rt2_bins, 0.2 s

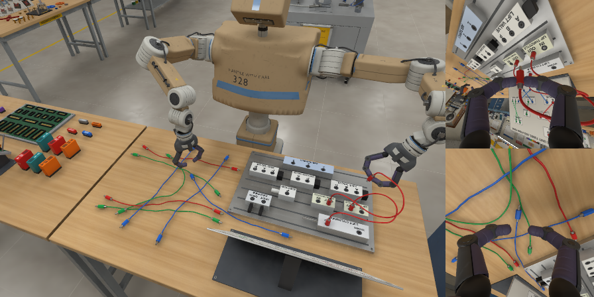R 423 -172 78, 0 2 -100, -79 61 1, 26, tips 0 -22 130, 0 21 130. L 380 468 175, 18 -48 -86, 60 74 -29, 7, tips 0 13 130, 0 -11 130. Base. Camera 1088 250 871, -68 -28 -68, -35 94 -4

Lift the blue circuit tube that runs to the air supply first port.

0 128 126 125 125 128 128 202 128 128 128 128 128 128 149 153 110 134 117 105 255 128 128 128 128 128 128 128 128 128
